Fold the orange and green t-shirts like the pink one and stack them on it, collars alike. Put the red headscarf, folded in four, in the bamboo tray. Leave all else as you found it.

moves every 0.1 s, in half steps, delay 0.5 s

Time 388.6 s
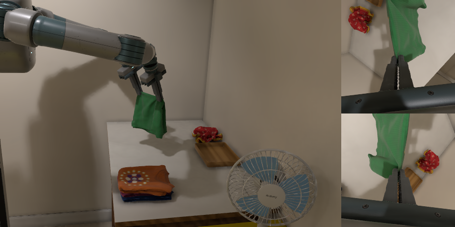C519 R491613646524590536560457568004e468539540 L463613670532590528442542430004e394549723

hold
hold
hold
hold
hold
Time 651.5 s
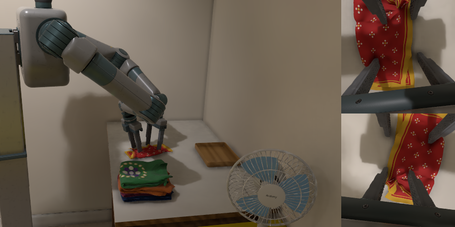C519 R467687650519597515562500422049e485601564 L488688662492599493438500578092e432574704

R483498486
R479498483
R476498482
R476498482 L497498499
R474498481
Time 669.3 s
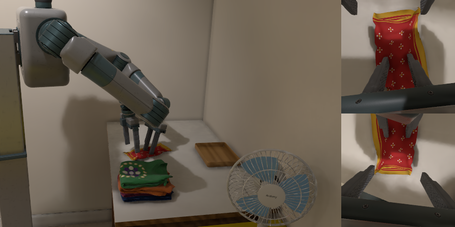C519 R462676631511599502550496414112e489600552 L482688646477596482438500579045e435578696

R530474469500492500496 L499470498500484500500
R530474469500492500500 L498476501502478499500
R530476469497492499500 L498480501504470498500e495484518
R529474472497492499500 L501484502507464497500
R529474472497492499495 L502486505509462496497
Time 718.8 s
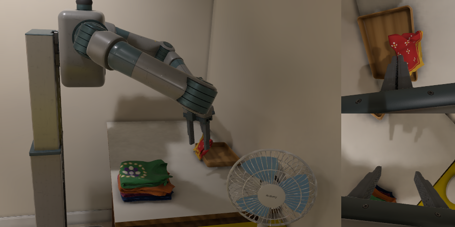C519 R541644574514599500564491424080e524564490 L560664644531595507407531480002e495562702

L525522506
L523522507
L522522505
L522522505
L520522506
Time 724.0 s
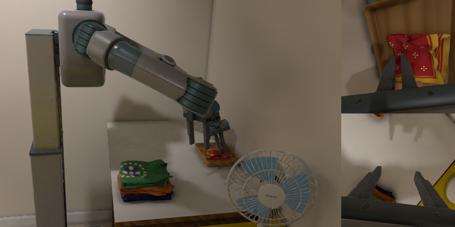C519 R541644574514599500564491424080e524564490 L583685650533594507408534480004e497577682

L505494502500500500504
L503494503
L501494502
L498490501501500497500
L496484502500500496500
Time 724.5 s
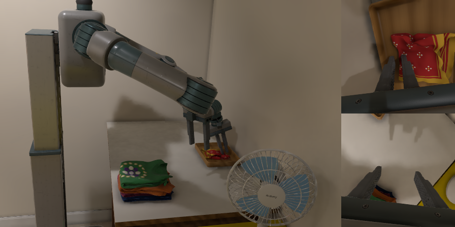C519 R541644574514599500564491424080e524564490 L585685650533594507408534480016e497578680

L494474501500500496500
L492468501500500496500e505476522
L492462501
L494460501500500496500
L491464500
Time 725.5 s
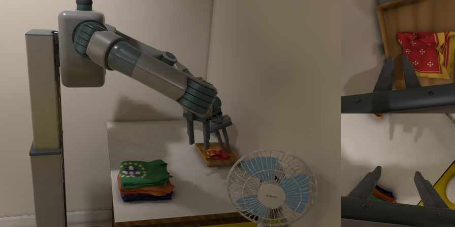C519 R541644574514599500564491424080e524564490 L585677650537593508409538480020e498571686

L479466497
L479466497
L484476499
hold
hold
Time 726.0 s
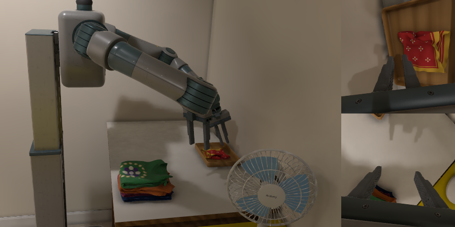C519 R541644574514599500564491424080e524564490 L583670650537593508410538480020e498566692

hold
R496494502500500500504 L483484501501500502510
R493488503500500500508 L469470503499500503520e498476521
R492484506 L457458506499498503500
R490484507500500500503 L453458508499498503510
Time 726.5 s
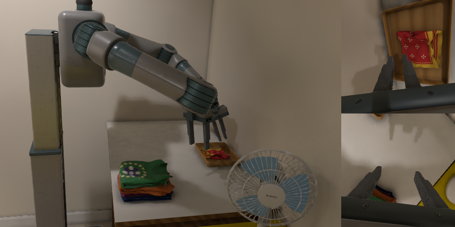C519 R541644574514599500564491424080e524564490 L580665649537593507410538480020e498564695

R490484507 L451458509499496503500
R492486506500500500504 L452460511497496503510
R492486506 L450462512
R491486504500500500504 L449462512497498503508
R489484505 L445464514497496503500
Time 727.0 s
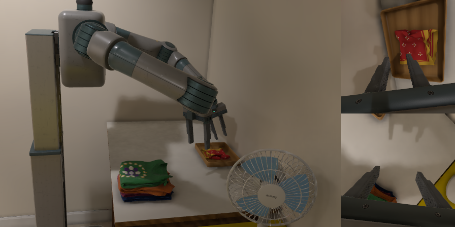C519 R540642574514599500564491424091e524563491 L575660649536593507409537480049e497559700

R489484505500500500503 L445464514496492506507
R491484504 L444466517496490506500
R492484506500500500504 L443466519496488506508e483474534
R494484505 L440468523496488506500
R492484506500500500504 L441466525496488506507
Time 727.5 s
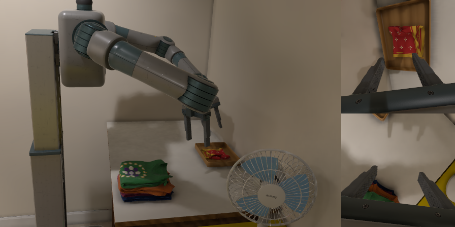C519 R539640575514599500564491424099e525562491 L565652651534594507409535477068e493553709

R491486504 L437468526494490507500
R491486504499500498503 L435468527494490507508
R491486504 L434470530496490506500
R492484506500500500504 L435468532497488508507
R492484506 L433470532497488508500
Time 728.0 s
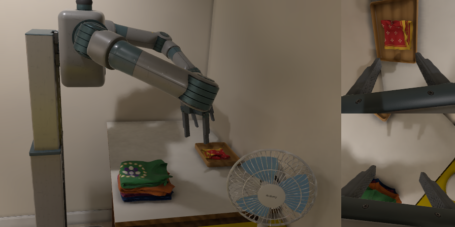C519 R537637576514599500564491424110e526561492 L553645655530595507410531469089e488548718

R491484504500500500504 L431472536496488506508
R491486504 L429474537496490506500
R491486504500500500503 L426474540496490506508e452478548
R491484504 L427474542496490506500
R491484504500500500504 L425474543494488507507
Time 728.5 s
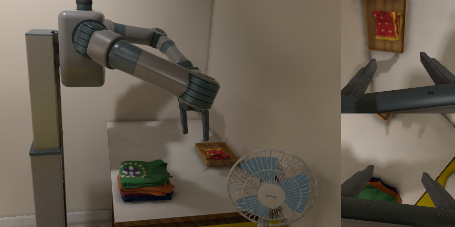C519 R536634577514599500564491424117e526560493 L539638662525597506412526461105e481544728

R491484504 L423476544494488507500
R493486503 L427478542496490506500
R495490502 L448484530498494505500
L472492515
hold
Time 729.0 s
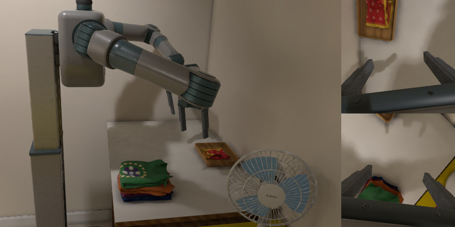C519 R534631578514599500564491424128e527559493 L524632670521598505414521453127e469540739

hold
L499498498
hold
hold
R496498500
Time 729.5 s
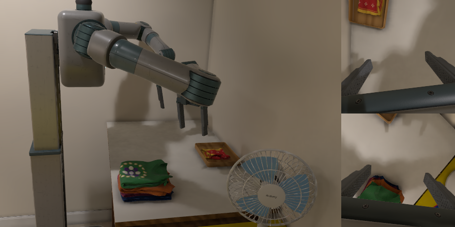C519 R533629579514599500564491424128e528559494 L512629677518598503416517448128e460539746

R496498500 L498498496
hold
hold
L497498499
hold
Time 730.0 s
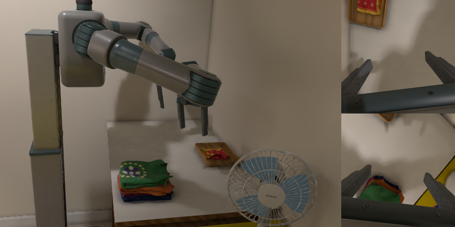C519 R533629579514599500564491424128e528559494 L512629677517598503416516448128e460539745

R497498499
hold
hold
hold
hold
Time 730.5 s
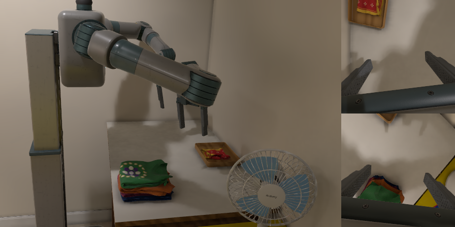C519 R533629579514599500564491424128e528559494 L513629677517598503416516448128e460539745

hold
hold
hold
hold
hold
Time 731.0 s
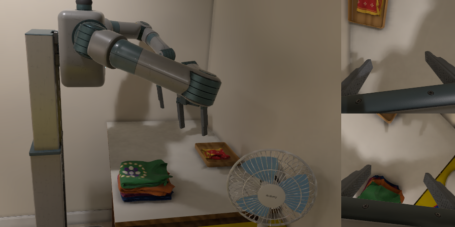C519 R533629579514599500564491424128e528559494 L513629677517598503416516448128e460539745

done
